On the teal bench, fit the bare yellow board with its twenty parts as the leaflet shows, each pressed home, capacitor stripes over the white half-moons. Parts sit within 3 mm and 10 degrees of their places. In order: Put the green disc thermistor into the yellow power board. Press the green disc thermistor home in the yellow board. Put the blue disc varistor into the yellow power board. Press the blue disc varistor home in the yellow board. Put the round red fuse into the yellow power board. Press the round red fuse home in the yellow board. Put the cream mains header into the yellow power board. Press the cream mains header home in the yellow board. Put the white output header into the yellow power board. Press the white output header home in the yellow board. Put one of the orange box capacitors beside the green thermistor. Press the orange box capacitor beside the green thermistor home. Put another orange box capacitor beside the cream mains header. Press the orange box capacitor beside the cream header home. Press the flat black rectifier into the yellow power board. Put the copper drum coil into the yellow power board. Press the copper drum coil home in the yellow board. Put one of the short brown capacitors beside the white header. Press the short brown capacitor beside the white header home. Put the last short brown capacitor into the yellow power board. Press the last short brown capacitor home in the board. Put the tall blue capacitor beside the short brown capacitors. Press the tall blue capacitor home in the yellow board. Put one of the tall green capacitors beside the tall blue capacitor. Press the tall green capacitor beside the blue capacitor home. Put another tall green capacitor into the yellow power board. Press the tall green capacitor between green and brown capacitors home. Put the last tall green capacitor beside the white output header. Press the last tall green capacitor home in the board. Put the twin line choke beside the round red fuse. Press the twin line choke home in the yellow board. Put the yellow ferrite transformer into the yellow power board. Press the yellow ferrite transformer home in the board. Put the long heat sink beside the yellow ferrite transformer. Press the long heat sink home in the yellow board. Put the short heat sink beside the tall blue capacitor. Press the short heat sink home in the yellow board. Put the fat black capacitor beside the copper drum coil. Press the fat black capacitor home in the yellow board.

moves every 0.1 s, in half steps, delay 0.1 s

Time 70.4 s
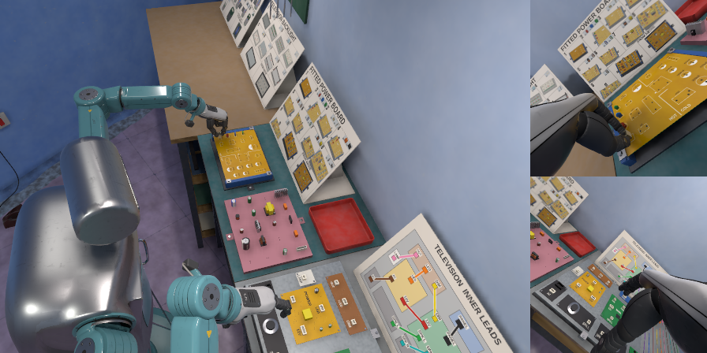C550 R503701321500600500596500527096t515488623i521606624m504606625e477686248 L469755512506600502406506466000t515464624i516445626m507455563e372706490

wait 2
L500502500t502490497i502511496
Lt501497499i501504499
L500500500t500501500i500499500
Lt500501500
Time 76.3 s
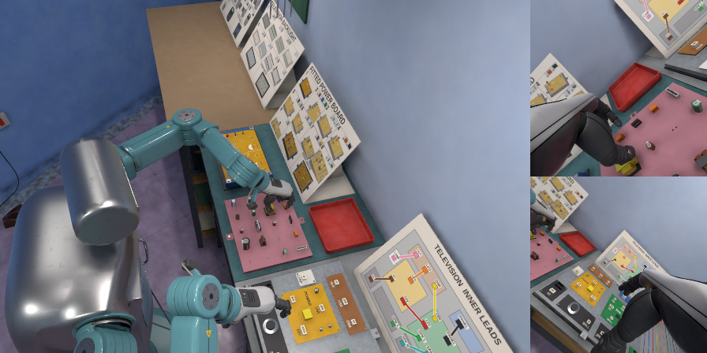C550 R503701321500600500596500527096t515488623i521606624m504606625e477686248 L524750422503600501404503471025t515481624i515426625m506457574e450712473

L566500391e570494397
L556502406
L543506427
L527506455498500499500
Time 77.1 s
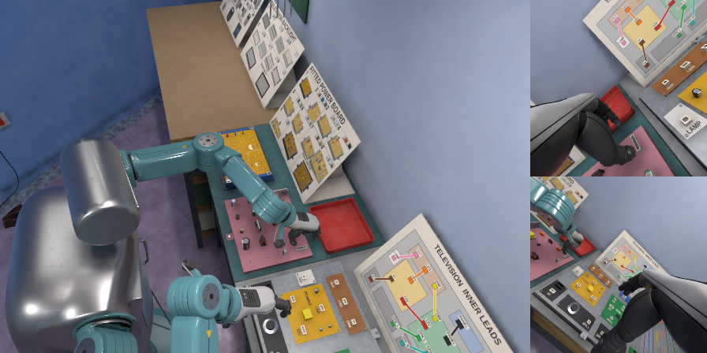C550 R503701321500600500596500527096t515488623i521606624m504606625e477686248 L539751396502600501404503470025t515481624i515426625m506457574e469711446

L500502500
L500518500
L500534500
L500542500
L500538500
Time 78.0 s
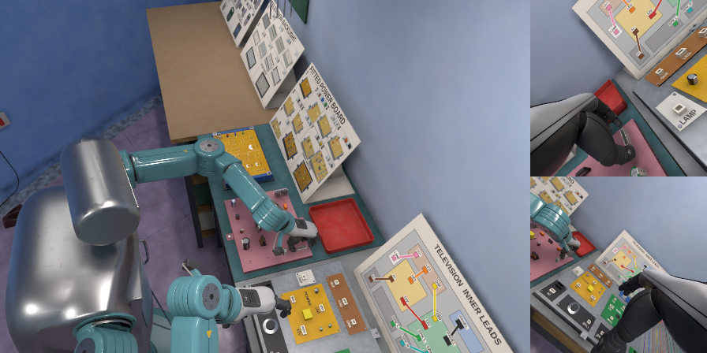C550 R503701321500600500596500527096t515488623i521606624m504606625e477686248 L540761396503600501404503471025t515481624i515426625m506457574e468717446

hold
Lt500495500i499505500
hold
Lt500495500i500505500
Lt500496500i500506500
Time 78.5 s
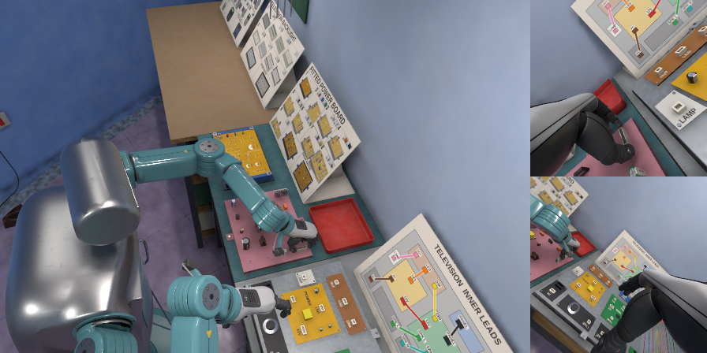C550 R503701321500600500596500527096t515488623i521606624m504606625e477686248 L540761396503600501404503471020t515478624i515429625m506457574e468717446

Lt500496500i500506500
Lt501500500i500502500
Lt500494499i501506498m500500499
Lt501488497i502512496m500500497
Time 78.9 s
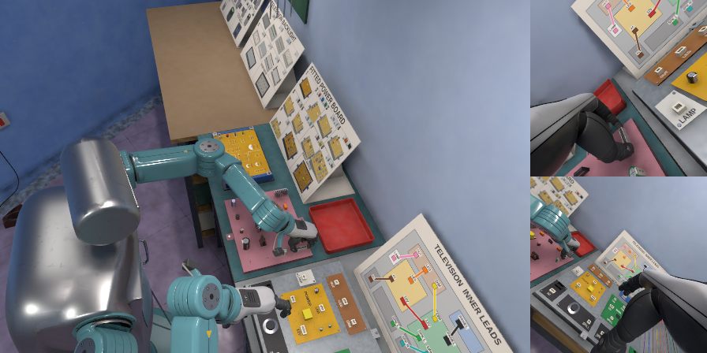C550 R503701321500600500596500527096t515488623i521606624m504606625e477686248 L540761396503600501404503471017t515476625i515432626m506457574e468717446

Lt501484496i502515496
Lm500500497
L500496500t501484496m500500497
L500486500i502515496m500500497
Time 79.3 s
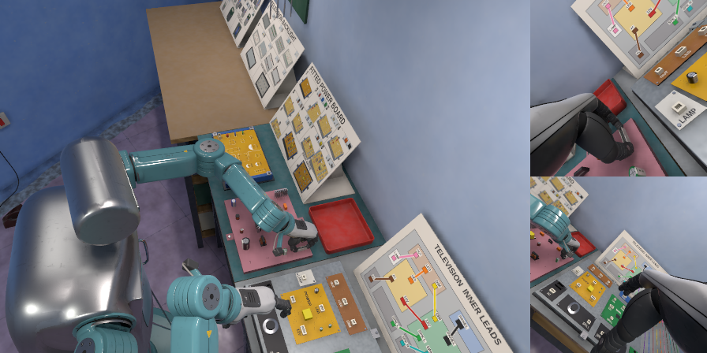C550 R503701321500600500596500527096t515488623i521606624m504606625e477686248 L540761396503600501404503471015t515475624i515433625m507457571e468717446

L500472500m500500497e502478501
L500460500
L500462500m500500497
L500480500
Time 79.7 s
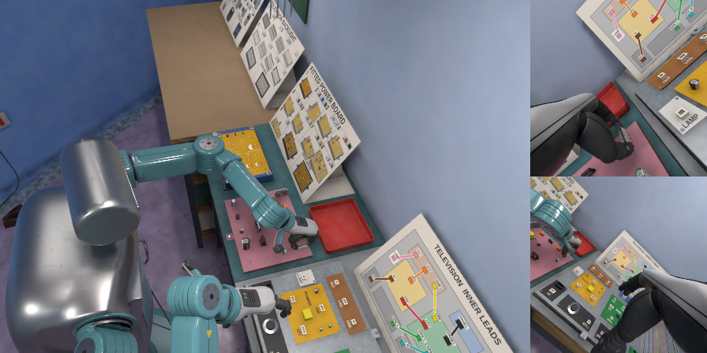C550 R503701321500600500596500527096t515488623i521606624m504606625e477686248 L540756396503600501404503471015t515475624i515433625m507457567e468714446

Lm500500497
hold
hold
L494488515m500499499
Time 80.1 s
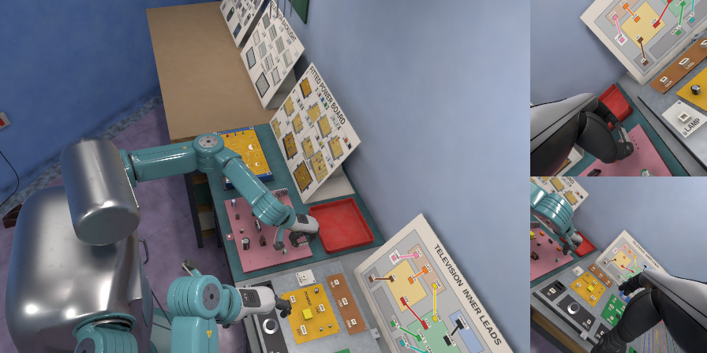C550 R503701321500600500596500527096t515488623i521606624m504606625e477686248 L540754396503600501404503471015t515475624i515433625m507456564e468712446

L486476535
L473476567
L462484593
L455492611e441496597
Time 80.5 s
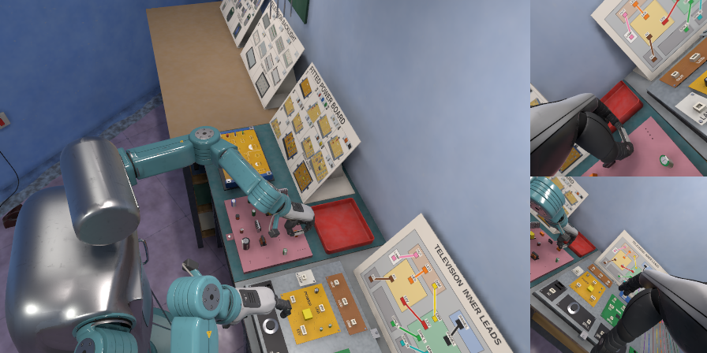C550 R503701321500600500596500527096t515488623i521606624m504606625e477686248 L535750406503600501404503471015t515475624i515433625m507456563e465711453

L450498618e431496595
L449500620e419500592
L448500622e415502582
L448500622e410502573
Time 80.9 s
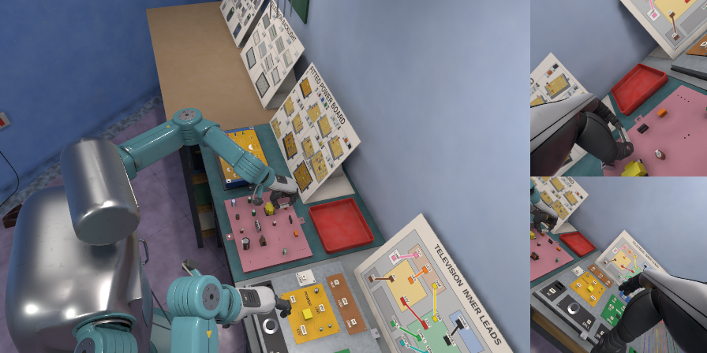C550 R503701321500600500596500527096t515488623i521606624m504606625e477686248 L525749431503600501404503471015t515475624i515433625m507456563e451711473

L449502620500498500500e407500564
L452500619
L452500617
L455506605
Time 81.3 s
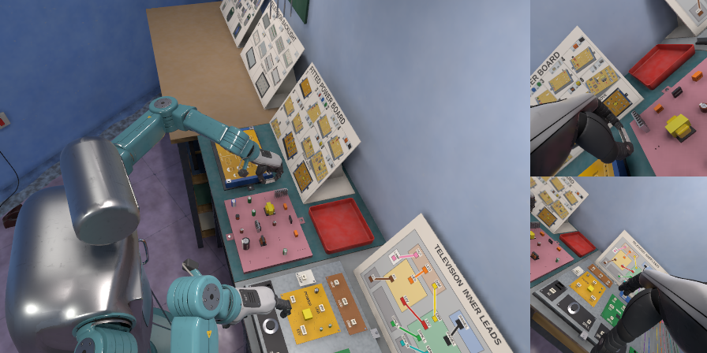C550 R503701321500600500596500527096t515488623i521606624m504606625e477686248 L513749459504600501405504470015t515475624i515433625m507456563e425712490

L463512586501500503500
L477522556
L491530529
L495528511
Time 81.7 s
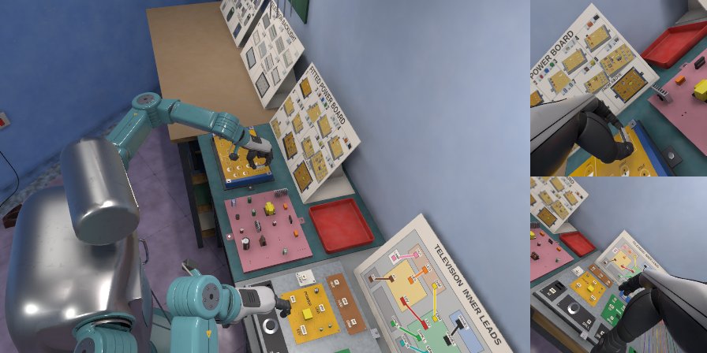C550 R503701321500600500596500527096t515488623i521606624m504606625e477686248 L507752471502600501405503470015t515475624i515433625m507456563e416712492

L498520504
L500512500
L501510498
hold
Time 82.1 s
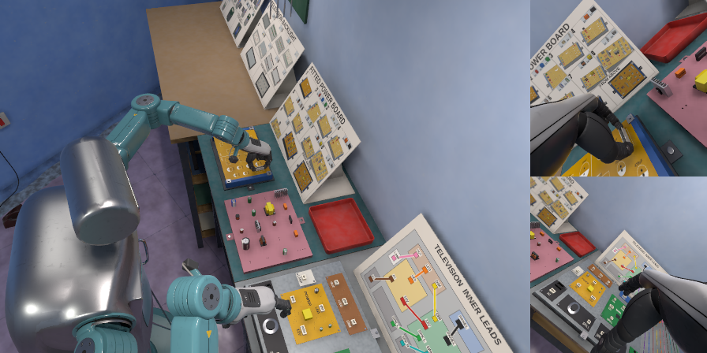C550 R503701321500600500596500527096t515488623i521606624m504606625e477686248 L507756472503600501405503470015t515475624i515433625m507456563e415714493

hold
L500506500500500500500
hold
hold
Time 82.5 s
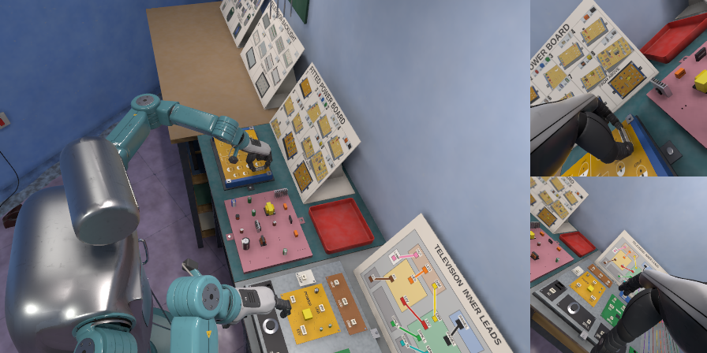C550 R503701321500600500596500527096t515488623i521606624m504606625e477686248 L507756472503600501405503470015t515475624i515433625m507456563e415714493

L500504500500482500500
L500502500500474500500
L500502500499514502500e493496501
L499502502499554502500
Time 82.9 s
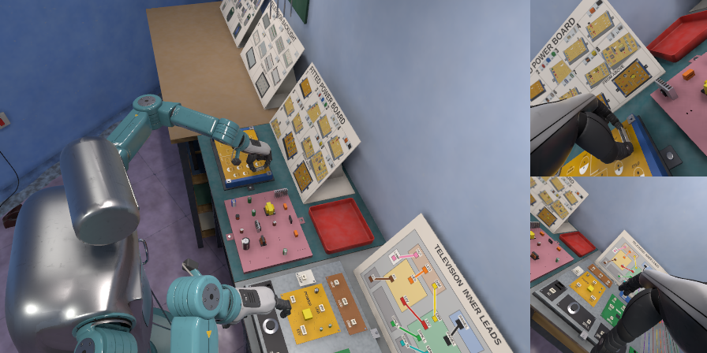C550 R503701321500600500596500527096t515488623i521606624m504606625e477686248 L507756472503600501408503462015t515475624i515433625m507456563e416714492

L498502504500542500500
L500502500501504498500
L501502498500480500500t498485496
L501502498500474500500
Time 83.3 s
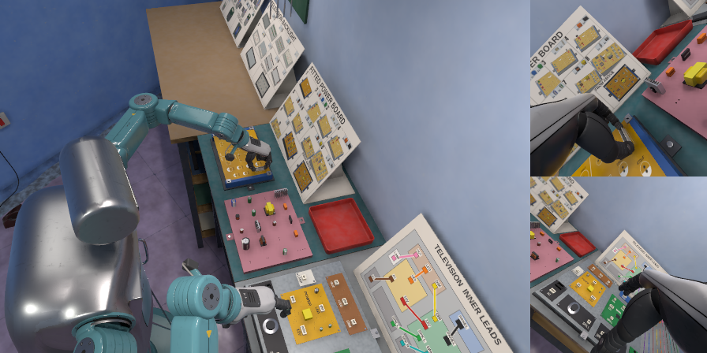C550 R503701321500600500596500527096t515488623i521606624m504606625e477685248 L507756472503600501402503480015t517475624i515433625m507456563e413713493

L502500501500482500500
hold
hold
hold
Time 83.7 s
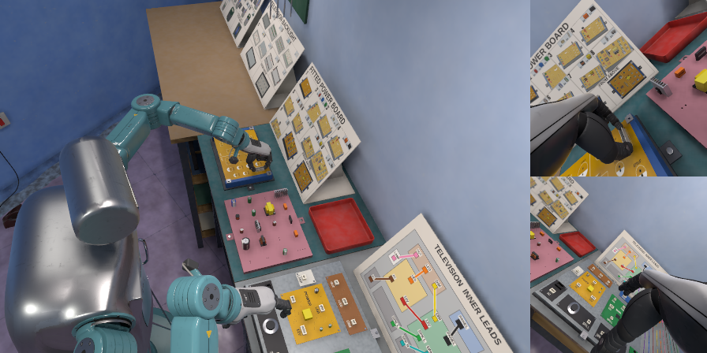C550 R503701321500600500596500527096t515488623i521606624m504606625e477685248 L507757472503600501405503470015t514474624i515433625m507456563e415714493

Lt500492498i501508498
L500502500t500499500i500501500
Lt500501500i500499500
Lt500501500i500498500
Lt500502500i500498500
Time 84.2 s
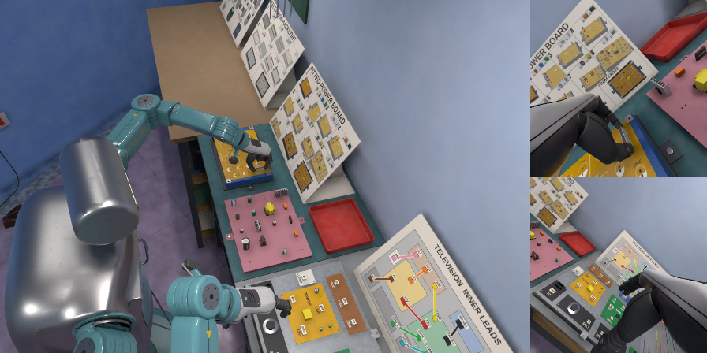C550 R503701321500600500596500527096t515488623i521606624m504606625e477685248 L507757472503600501405503470018t514476624i515432626m507456563e415714493

Lt500502500i500497500
Lt500503500i500497500
Lt500502500i500497500m500501503
Lt501501500m500500506
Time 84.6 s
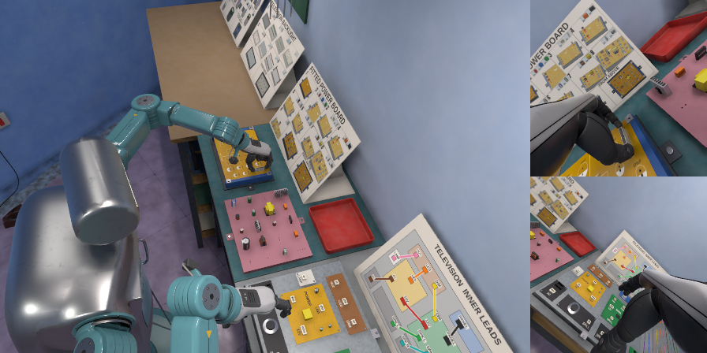C550 R503701321500600500596500527096t515488623i521606624m504606625e477685248 L507757472503600501405503470022t514479624i515428625m507456563e415714493

Lm500501507
L500494500m500500506
L500480500m500500505
L500476500500516500500t500495500i500506500m499500504
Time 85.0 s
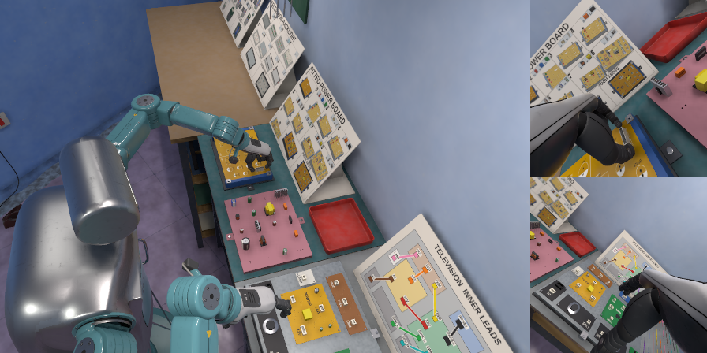C550 R503701321500600500596500527096t515488623i521606624m504606625e477685248 L507756472503600501405503470023t515479624i515427626m507457571e415714493

L500486500500544500500
L499496502498564499500i500506500e481492505
L499500502499572497500t500496500i500506500
L502500501499574497500i501506500
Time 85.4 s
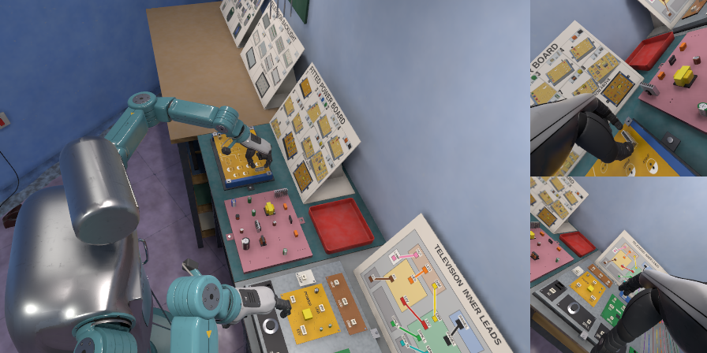C550 R503701321500600500596500527096t515488623i521606624m504606625e477686248 L507753472503600500400503503015t515475624i515433626m506457574e412712493

L500500500500574500500t500497500i501506500
L500500500500574500500t500496500i501506500
L500500500499574497500t500496500i500506500
L501500498499574497500t500496500i500506500
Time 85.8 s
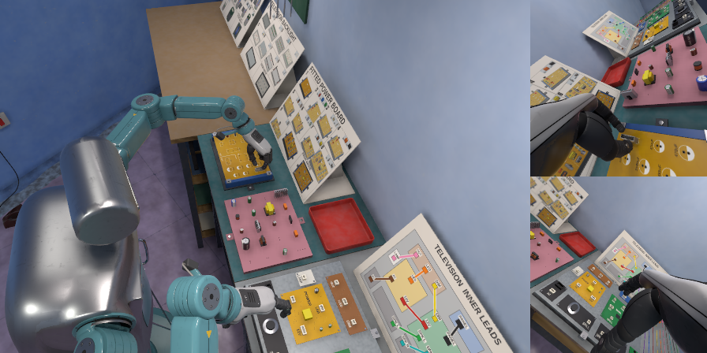C550 R503701321500600500596500527096t515488623i521606624m504606625e477686248 L507753472503600498416503553007t515471624i516440626m506457574e415713493

L503500499500574500500t500496500i501506500
L503502499502574501500t500496500i501507499e570498472
L501500498501572498500t500496500
L500498500501556498500t500496500
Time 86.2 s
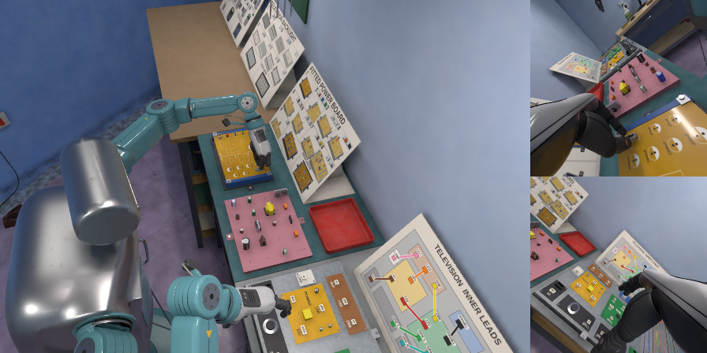C550 R503701321500600500596500527096t515488623i521606624m504606625e477686248 L507753472502600496455505589000t515466624i517447626m506457574e427715488

L500500500500530500500t500496500i500501500
L500504500t500496500
L499510502502500501500t500495500
L499516502t500495500
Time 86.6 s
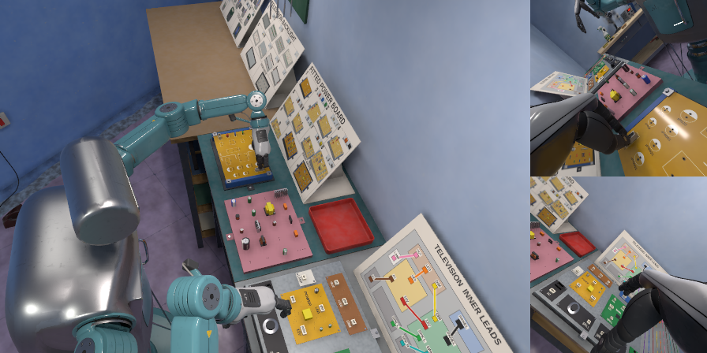C550 R503701321500600500596500527096t515488623i521606624m504606625e477686248 L507754472502600495473505596000t515462625i517448626m506457574e435715485

L500516500t500498499i501503499
L500520500t500494498i501508498m501500498
L500526500t501490496i502512496m501500497
L502528501t501489496
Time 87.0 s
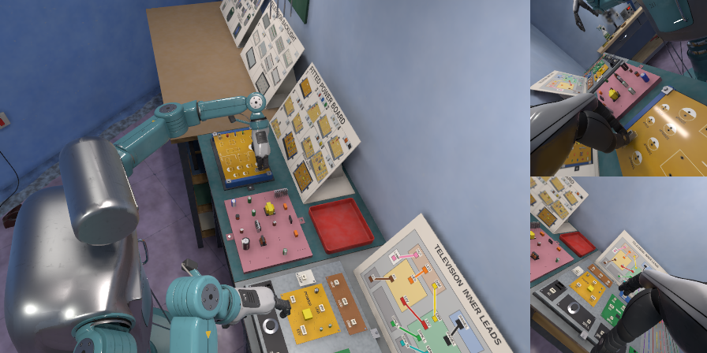C550 R503701321500600500596500527096t515488623i521606624m504606625e477686248 L507755472502600496473505596000t515461624i517449625m506457573e435715485

L501526503m500500497
Lt501489497m500500497
Lt501488496m500500497
hold
Lt501489497i502509497m500500497
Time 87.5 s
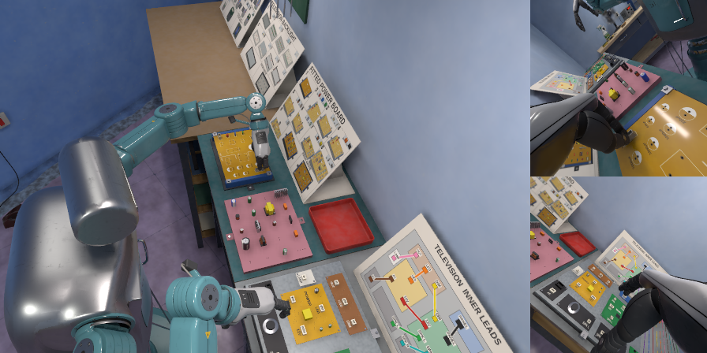C550 R503701320500600500596500527096t515488623i521606624m504606625e477686248 L507755472503600496473505596000t515460624i517450625m507457568e435716485

L499512502
L499500502i501509497m500500498
L500500500t500494498i500504498m500500501
L500500500t500502499i499493501m500500505
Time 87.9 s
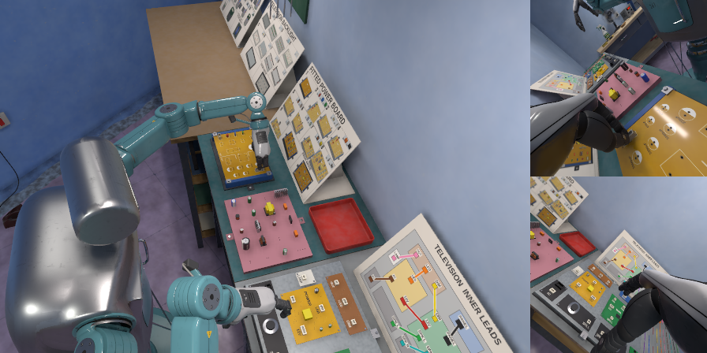C550 R503701321500600500596500527096t515488623i521606624m504606625e477686248 L507755472501600496473504596000t515460625i518450625m507457566e435715485

Lt500507500i498489500m500501507
Lt500507500m500500506
Lm500499504
hold
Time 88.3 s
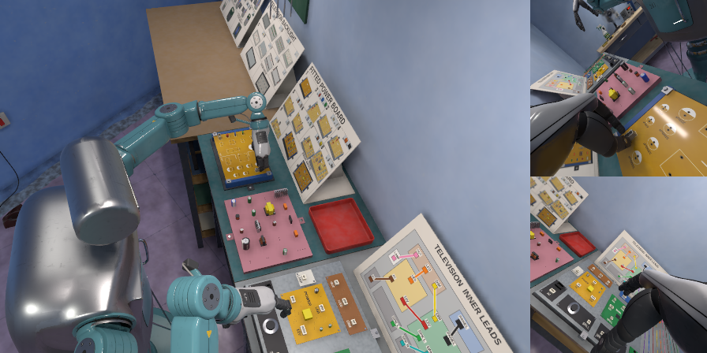C550 R503701321500600500596500527096t515488623i521606624m504606625e477686248 L507755472501600496473504596002t515466624i516441625m507457573e435715485

hold
hold
L500508500498494499500
L499514502496490500500t500497500i500502500
L497510501496492500500t500495500i501504500
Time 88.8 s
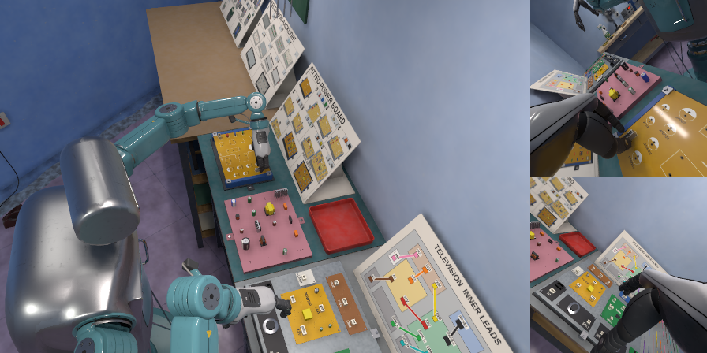C550 R503701321500600500596500527096t515488623i521606624m504606625e477686248 L507755472502600496471505596005t515467624i515439625m507456574e434716485

L500504500t500495500i501504500
Lt500495500i501505500
Lt500501500i500504500
Lt500499500i500501500
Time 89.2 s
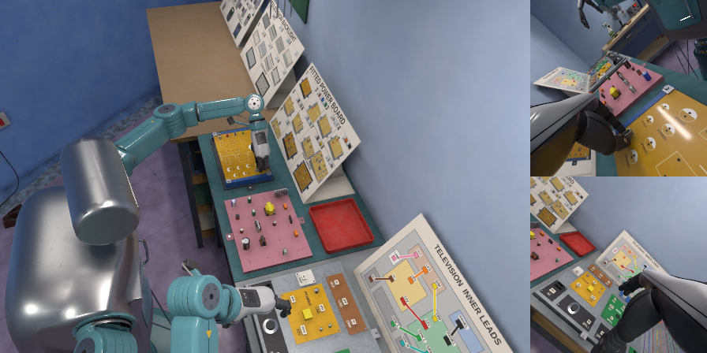C550 R503701321500600500596500527096t515488623i521606624m504606625e477686248 L507757472502600494468507594000t515464625i516443626m507456574e433717485

Lt500494498i500504498m500500499
Lt501489497i501507497m500500497
Lt501488496i501509497
L500498500m500500497
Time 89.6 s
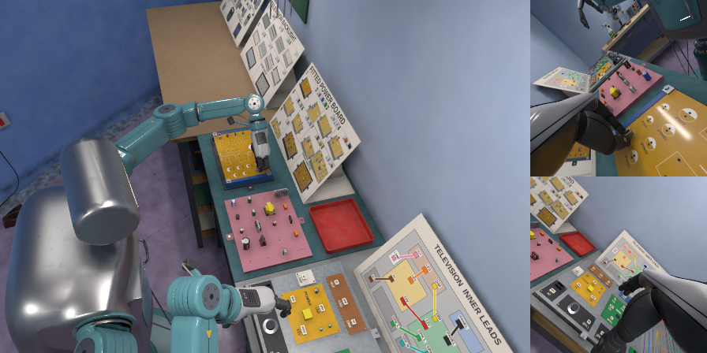C550 R503701321500600500596500527096t515488623i521606624m504606625e477686248 L507757472502600494468507594000t515463624i516444625m507456572e433717485

L500496500i502509497m500500497
Lm500500497
Lm500500497
hold
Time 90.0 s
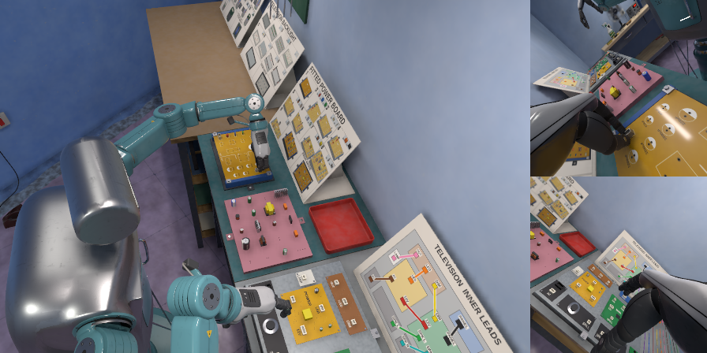C550 R503701321500600500596500527096t515488623i521606624m504606625e477686248 L507757472502600494468507594000t515462624i517444625m507456568e433717485

Lm500500497
hold
Lt500495498i500505498m500500499
Lt500499500i499500500m500500502
Lt500501500i500499500m500500502
L500500500t500501500i500498500
Lt500502500i500498500
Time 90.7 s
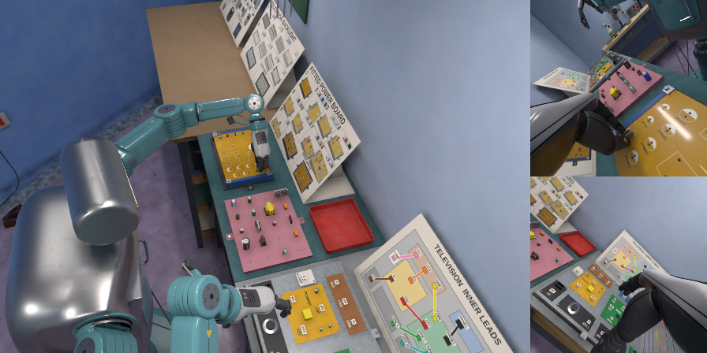C550 R503701321500600500596500527096t515488623i521606624m504606625e477686248 L507756472502600494468507594000t515464625i516443626m507456567e433717485

Lt500502500i500497500
Lt500502500
Lm500500502
Li499499500m500501504
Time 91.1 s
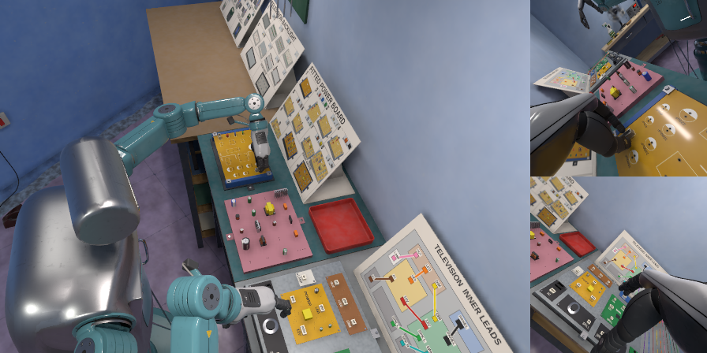C550 R503701321500600500596500527096t515488623i521606624m504606625e477686248 L507756472502600494468507594004t515466625i516440625m507456568e433717485

hold
L502492496500496500500t500503500i499497500m499501503
L505478489500488500500m499500502
L512470475500470500500m500500502
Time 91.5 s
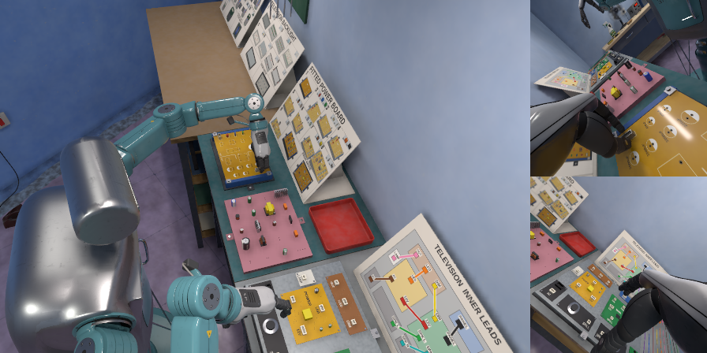C550 R503701321500600500596500527096t515488623i521606624m504606625e477686248 L507755472502600494466507594005t515468625i515439625m506457572e433717486

L523476460500450500500e465486518
L530486447500436500500m500500501
L532492442500430500500
L533496440500428500500
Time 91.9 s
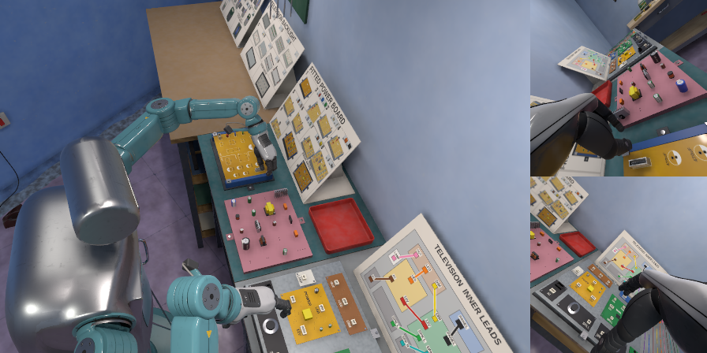C550 R503701321500600500596500527096t515488623i521606624m504606625e477686248 L512751463504600496434506575008t515470625i515437626m506457574e428714488

L532498442500428500500
L533500440499430497500
L533500440499430497500
L533500440498430499500
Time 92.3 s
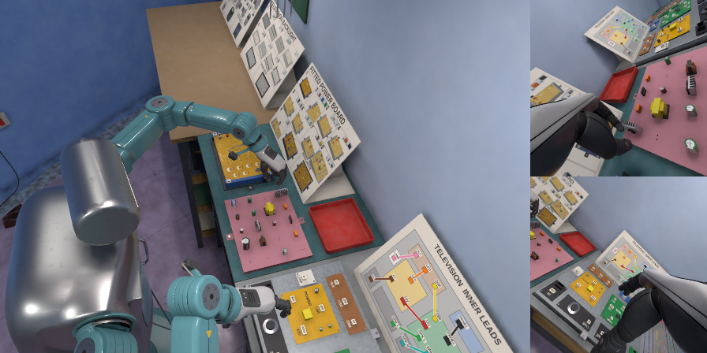C550 R503701321500600500596500527096t515488623i521606624m504606625e477686248 L519751451505600498406506533008t515470625i515437626m506457574e428712489

L533500440500428500500
L534498443501430498500
L532498448501436498500e573490448
L521498463501452498500e557490456
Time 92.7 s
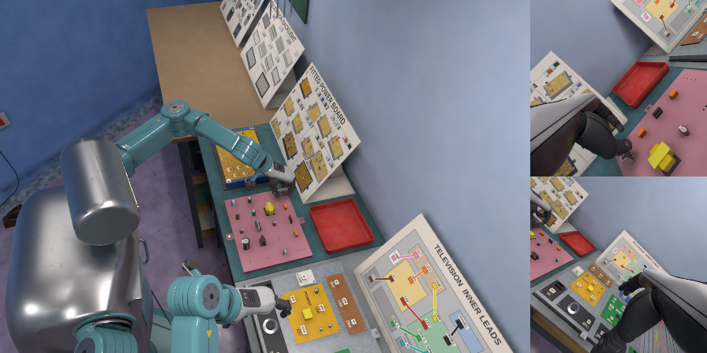C550 R503701321500600500596500527096t515488623i521606624m504606625e477686248 L526751439506600501402506483008t515470625i515437626m506457574e440711482

L509498482501476498500
hold
hold
hold
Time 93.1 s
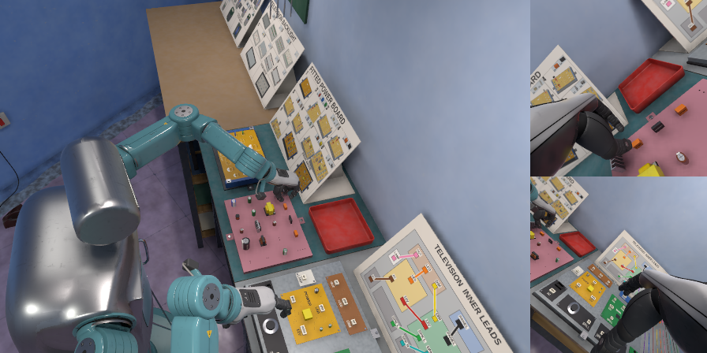C550 R503701321500600500596500527096t515488623i521606624m504606625e477686248 L528750435506600502406507467008t515470625i515437626m506457574e448710476

L501520498
L501538498
L500544500
L500538500
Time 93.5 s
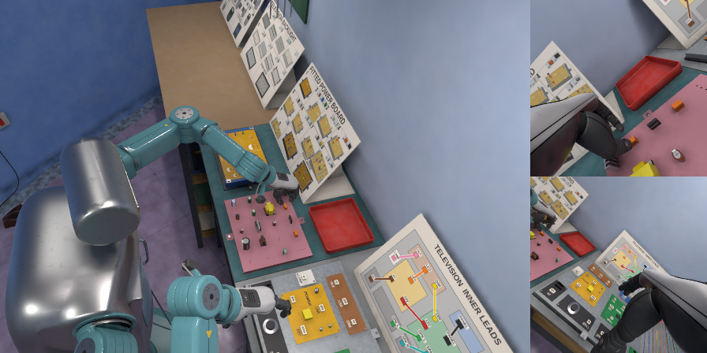C550 R503701321500600500596500527096t515488623i521606624m504606625e477686248 L528755435506600502406507468008t515470625i515437626m506457574e448712476

L500530500
L500520500
L500512500
hold
